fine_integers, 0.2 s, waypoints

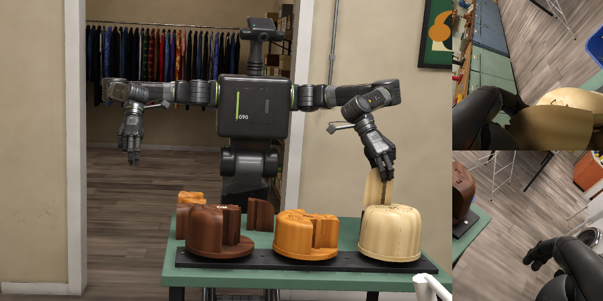R 419 -419 263, 0 0 -100, 100 0 0, 70, tips 15 4 125, 24 89 126, 7 89 125, -9 40 66, -22 39 60. L 561 348 270, -8 36 -93, -99 -15 3, 38, tips 15 -20 124, 24 -71 125, 6 -74 125, -10 -42 56, -22 -42 51. Base. Camera 2022 -219 623, -98 6 -20, 5 100 5
41900,-41875,26299,-22242,-22155,67,6965,1483,424,12459,2409,8909,12564,679,8869,12510,-946,4024,6602,-2167,3887,5984,56096,34784,26955,-21854,18814,4396,3753,1521,-2039,12421,2394,-7148,12524,607,-7436,12490,-987,-4218,5603,-2184,-4205,5063,0,0,0

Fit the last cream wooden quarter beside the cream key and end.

41881,-41878,26304,-22240,-22154,57,6978,1485,447,12461,2411,8891,12565,680,8874,12506,-958,3948,6541,-2155,3886,5989,56109,34722,26554,-21855,18816,4400,2307,1997,-6259,10727,2115,-4918,11821,536,-5420,11772,-998,-4236,5595,-2148,-4207,5047,9,-8,-4
